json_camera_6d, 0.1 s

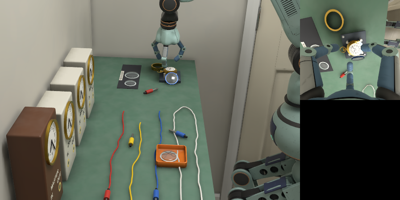R 66 -153 1608, -1 81 59, 74 40 -53, 60, tips 0 -38 140, 33 19 139, -33 19 139. Base. Camera 678, 3 -89 -46
{"arm": {"position": [0.066, -0.153, 1.608], "rotation": [0.670, -0.431, 0.605, 0.743, 0.404, -0.534], "gripper": 0.060, "thumb": [0.000, -0.038, 0.140], "index": [0.033, 0.019, 0.139], "middle": [-0.033, 0.019, 0.139]}, "base": [0.000, 0.000, 0.000]}

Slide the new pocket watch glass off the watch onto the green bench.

{"arm": {"position": [0.078, -0.125, 1.577], "rotation": [0.574, -0.502, 0.646, 0.818, 0.371, -0.439], "gripper": 0.060, "thumb": [0.000, -0.038, 0.139], "index": [0.033, 0.019, 0.139], "middle": [-0.033, 0.019, 0.139]}, "base": [0.000, 0.000, 0.000]}
